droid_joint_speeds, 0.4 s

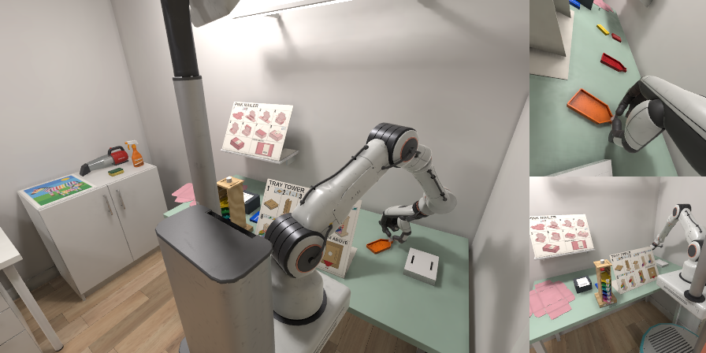R joints 20 51 84 32 62 -135, 678 -83 826, 0 0 -100, 42 91 0, 0, tips 24 50 155, 26 81 157, 9 62 105, -14 57 94, -30 55 85. Torso joints 571. Base. Camera -331 -280 1561, 66 62 -42, 66 -75 -5

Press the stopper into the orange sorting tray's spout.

[0.00, 0.03, -0.01, 0.01, -0.01, -0.01, 1.00, 0.000, 0.015, 0.001, 0.000, -0.012, 0.000, 0.000, 0.000, 0.000, 0.000, 0.000, 0.000, 0.000, 0.000, 0.000, 0.000, 0.000, 0.000, 0.000]
